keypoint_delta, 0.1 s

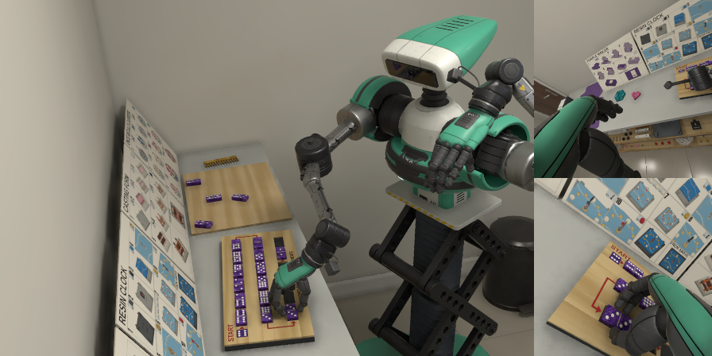R -8 954 1137, -2 100 -2, -100 -2 -8, 26, tips 15 26 124, 25 68 125, 6 68 125, -10 42 56, -22 42 51. L 328 573 1062, -3 100 -1, 83 3 55, 96, tips 15 12 123, 21 -106 124, 4 -106 125, -13 -107 122, -28 -104 102. Base. Camera 992, -3 46 89, 100 7 0

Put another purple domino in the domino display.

R500495500509501500490501499t500496500i500505500m500504500r500497503l500500500 L500500500 B500500500
